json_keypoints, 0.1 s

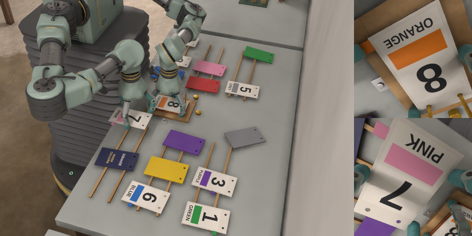R 313 -291 92, 1 0 -100, -1 100 0, 95, tips 0 -62 146, 45 27 147, -45 27 147. L 388 -152 24, 0 0 -100, -6 100 0, 111, tips 0 65 148, 58 -34 146, -51 -27 146. Base. Camera 717 -1149 968, -21 69 -69, 95 30 2
{"right": {"points": [311.8, -291.8, 211.6, 313.5, -348.8, 91.4, 312.3, -233.8, 91.8], "thumb": [0.0, -62.2, 146.3], "index": [44.7, 27.0, 146.8], "middle": [-44.5, 27.0, 146.9]}, "left": {"points": [387.8, -152.4, 144.5, 384.5, -86.5, 24.8, 391.9, -217.2, 24.2], "thumb": [0.0, 64.9, 147.8], "index": [58.1, -34.3, 145.8], "middle": [-51.2, -26.9, 146.5]}, "base": [0.0, 0.0, 0.000]}

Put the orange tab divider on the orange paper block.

{"right": {"points": [311.8, -291.8, 211.6, 313.5, -347.2, 91.4, 312.3, -235.4, 91.8], "thumb": [0.0, -58.8, 146.7], "index": [44.6, 25.7, 146.8], "middle": [-44.5, 25.7, 146.9]}, "left": {"points": [387.5, -152.5, 144.3, 384.2, -87.8, 24.6, 391.5, -216.2, 24.1], "thumb": [0.0, 62.8, 148.0], "index": [58.4, -34.0, 146.0], "middle": [-50.2, -28.9, 146.5]}, "base": [0.0, 0.1, 0.000]}
